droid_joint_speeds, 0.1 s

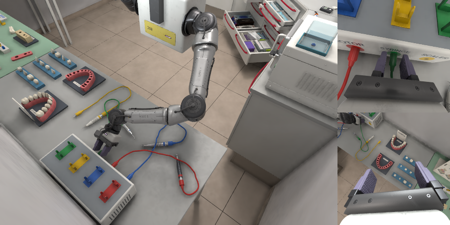R joints 55 117 -33 112 -44 63 -44, 348 -502 1294, 63 41 -67, 67 -72 19, 94. L joints 60 30 -81 86 13 -59 -104, 676 148 860, 80 2 -60, 3 -100 0, 34. Torso joints 337. Base. Camera 828 646 1688, -49 -38 -79, -63 78 1

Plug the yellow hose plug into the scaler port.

[-0.01, 0.00, 0.01, -0.01, 0.00, 0.01, 0.00, 0.00, 0.11, 0.02, 0.04, 0.48, 0.09, -0.48, 0.02, 0.63, -0.001, 0.000, 0.000, 0.00]
